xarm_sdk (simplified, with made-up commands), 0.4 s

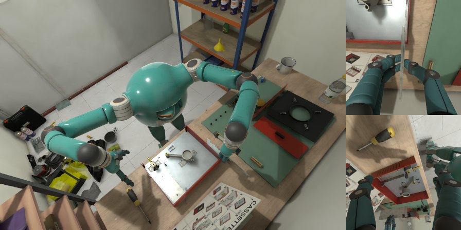R 365 -332 201, 7 25 -97, -98 20 -1, 126, tips 0 -75 145, 12 74 147, -12 74 147. L 555 72 169, 0 -2 -100, -15 99 -2, 0, tips 0 6 144, 12 -6 146, -12 -6 146. Base. Camera 727 -192 972, -52 18 -83, 51 85 -13
right.set_servo_cartesian([364.5, -332.4, 201.3, -179.2, 15.1, -101.3])
right.set_gripper_position(850)
right.move_thumb(0.0, -75.4, 145.4)
right.move_index(11.5, 74.0, 146.5)
right.move_middle(-11.5, 73.8, 146.6)
left.set_servo_cartesian([555.1, 72.4, 169.1, -179.0, -0.1, -171.1])
left.set_gripper_position(0)
left.move_thumb(0.0, 6.5, 144.2)
left.move_index(11.5, -6.2, 145.8)
left.move_middle(-11.5, -6.2, 145.9)
base.move(0.0, 0.0, 0.0)

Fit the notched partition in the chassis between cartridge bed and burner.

right.set_servo_cartesian([364.0, -332.8, 201.3, -179.2, 15.2, -101.5])
right.move_thumb(0.0, -75.7, 145.1)
right.move_index(11.5, 74.4, 146.4)
right.move_middle(-11.5, 74.2, 146.1)
left.set_servo_cartesian([513.9, -14.0, 180.4, -177.8, -0.4, -170.6])
left.set_gripper_position(4)
left.move_thumb(0.0, -20.5, 127.2)
left.move_index(11.5, 15.2, 133.4)
left.move_middle(-11.5, 15.3, 133.4)
base.move(-0.1, -0.1, 0.0)
